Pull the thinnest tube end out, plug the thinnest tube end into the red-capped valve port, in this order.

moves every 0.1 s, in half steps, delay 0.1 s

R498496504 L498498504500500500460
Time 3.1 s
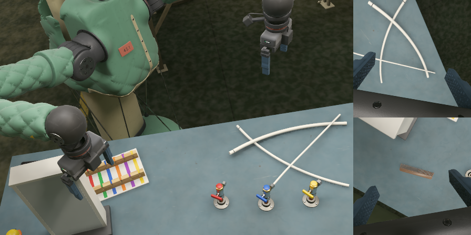C547 R416712398500600500558500581110e304679454 L547715495500600500558500581110e553680620

L498504488500496502460
L495516464502488504460
L490532438504478506460
L487542418504472508464
L487548408504468510500
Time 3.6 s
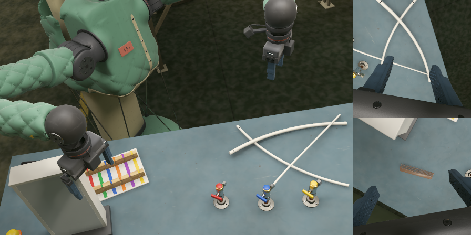C547 R416712398500600500558500581110e304679454 L545720485496600502549500587048e551682612

R498496504 L487550408504464512500e460538387
L485548413504464512500
L485546417502464512500
L487546422500464512500
L489546426500464512500
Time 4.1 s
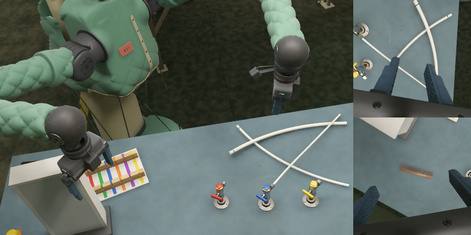C547 R416712398500600500558500581110e304679454 L542733460484599504519499598040e543691587

R500496504 L487546430498464512500
R500496504 L488542436498464512500
L490542440498462512500
L492538444496464512500
L492540450496464512500
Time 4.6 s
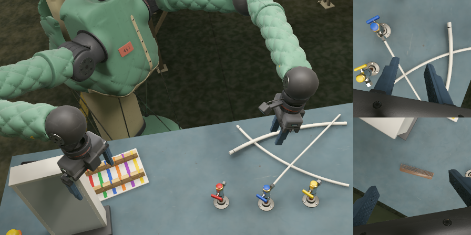C547 R416712398500600500558500581110e304679454 L539746442473596497485499599040e535702571

L490538454494464512500
L493536462494464512500
L493532466494464512500
L495532470492462512500
L495530474492464510500e496530492
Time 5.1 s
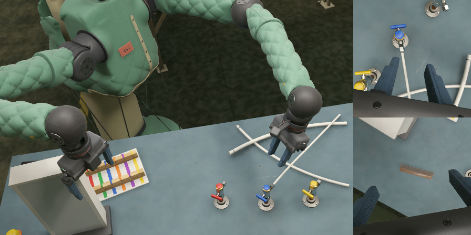C547 R416712398500600500558500581110e304679454 L538756430465592483454499589040e533712565

L497528482492466510500
L495526486492466510500
L500520492492472508500
L500514496492478506500
L500508500494486502500
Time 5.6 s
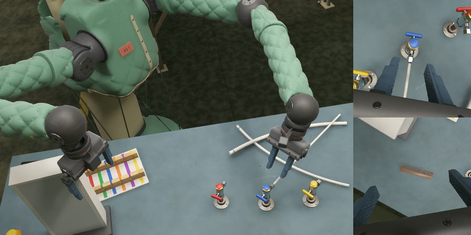C547 R416712398500600500558500581110e304679454 L537764425465588467431499572040e538716569

hold
L498496504500498500500
hold
hold
L504510510
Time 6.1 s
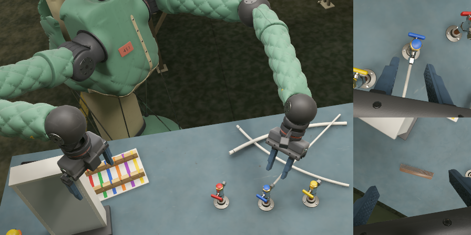C547 R416712398500600500558500581110e304679454 L537765425466587464427500568040e540716572

L513530520
L513552522
R500496504 L505566514
L492564500
L486552491498502500500
